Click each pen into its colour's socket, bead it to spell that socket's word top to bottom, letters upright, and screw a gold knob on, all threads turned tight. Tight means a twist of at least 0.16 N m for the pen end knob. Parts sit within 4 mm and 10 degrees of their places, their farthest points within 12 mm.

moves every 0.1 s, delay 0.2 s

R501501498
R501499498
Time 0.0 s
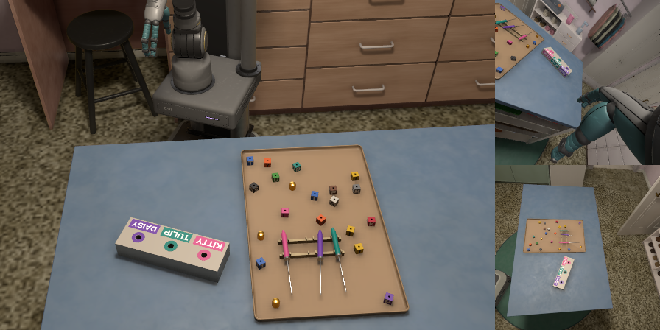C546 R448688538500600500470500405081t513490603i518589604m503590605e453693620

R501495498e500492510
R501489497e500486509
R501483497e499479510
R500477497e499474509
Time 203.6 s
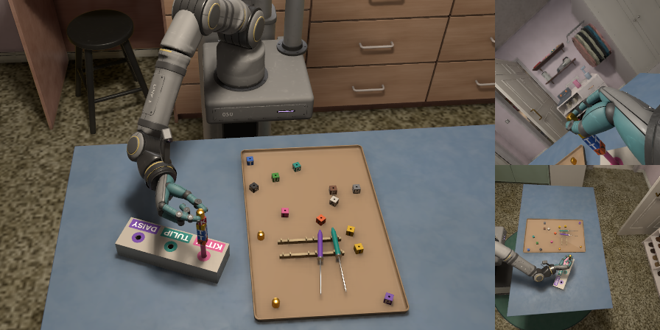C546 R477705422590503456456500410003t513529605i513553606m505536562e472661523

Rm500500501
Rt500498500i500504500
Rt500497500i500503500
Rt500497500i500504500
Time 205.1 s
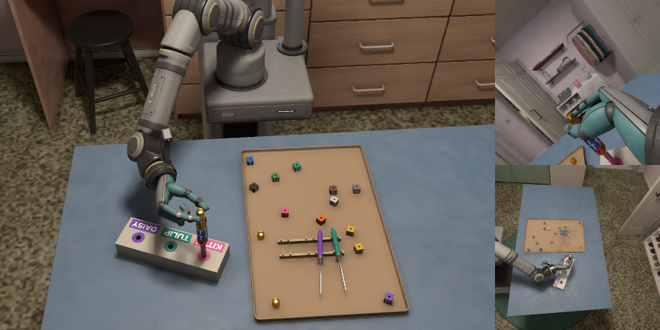C546 R477705422590503456456500410006t513526605i513553606m505536562e472661523

Rt500506498i501490497m500500499
Rt502518493i504477491m500500498
Rt504528485i507467482m500500497
Rt504531483i507466480m500500497
Rm500500497
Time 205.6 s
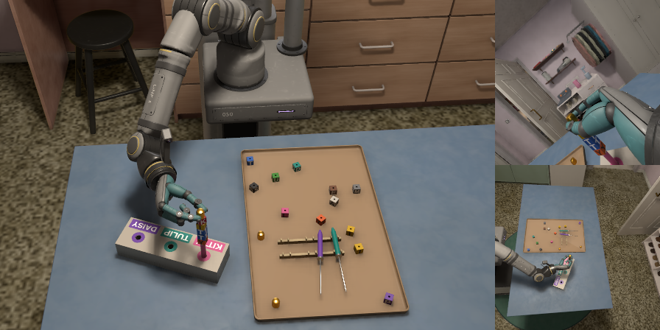C546 R477705422590503456456500410002t513529604i513550606m505536561e472661523

Rm500500497
hold
Rm500500497
hold
R500500501500501500500
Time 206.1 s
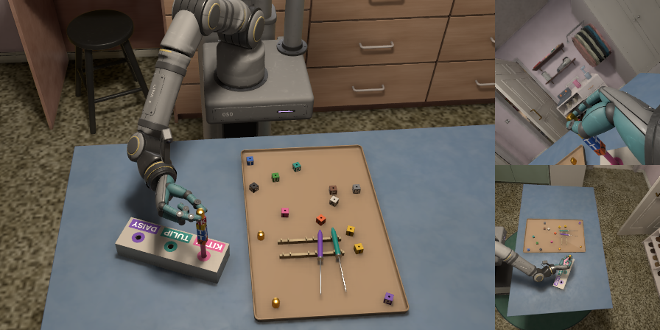C546 R477705422590503456456500410001t513530604i513550606m505537557e472661523

R500500501500506500500m500500498
R500500501500510500500
R501500502500510500500
R500501501m500501498
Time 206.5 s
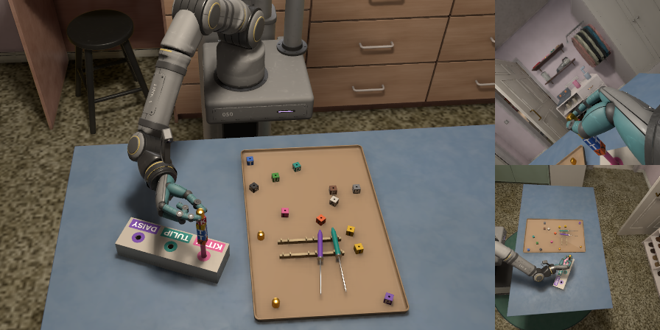C546 R477705422589503455455500411001t513530604i513550606m505537555e472661523

hold
hold
hold
R500500501500506500500
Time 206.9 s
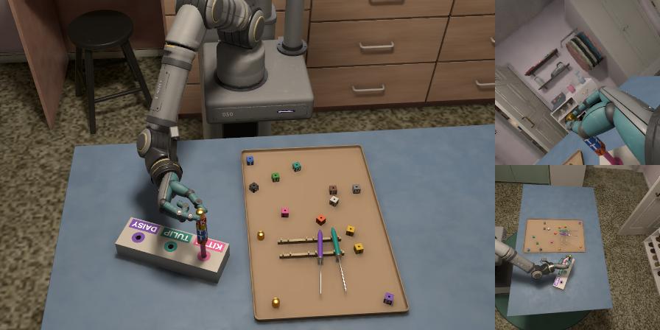C546 R477705422585503447447500415001t512530604i513550606m505538553e474658525

R501500502500511500500
R501501502500511500500
hold
hold
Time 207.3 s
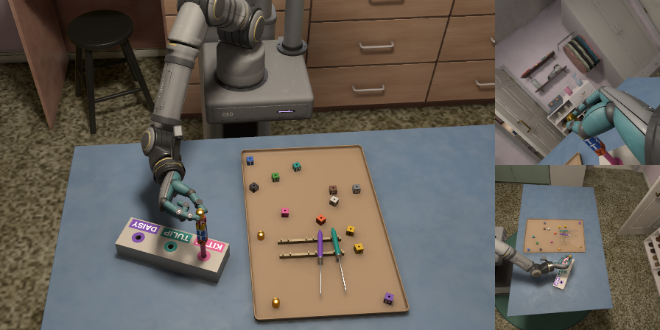C546 R477705422581503442442501419001t512530604i513550606m505538552e475657525

hold
hold
hold
R500500501499508500500
R501500502499514500500
